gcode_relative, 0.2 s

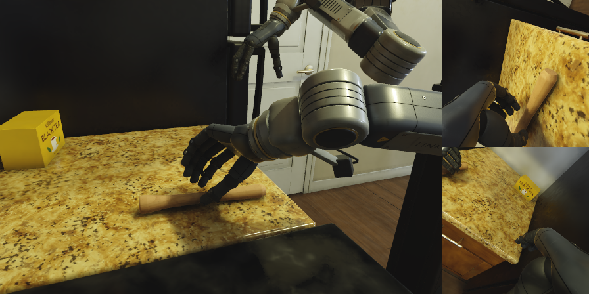R 410 -200 152, 0 0 -100, 100 0 0, 96, tips 15 -12 123, 21 106 124, 4 106 125, -13 107 122, -28 104 102. L 653 130 31, 62 -16 -77, 10 99 -13, 34, tips 15 -23 124, 21 -72 125, 4 -72 125, -12 -71 122, -27 -73 109. Camera 764 540 267, -30 -88 -37, -95 32 1

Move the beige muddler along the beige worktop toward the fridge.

T2 G91 G1 X-0.6 Y-0.7 Z-10.7 A0.0 B0.0 C0.0 S27.4
T2 M100 (index) 0.0 1.9 -0.1
T2 M100 (middle) 0.0 1.6 -0.5
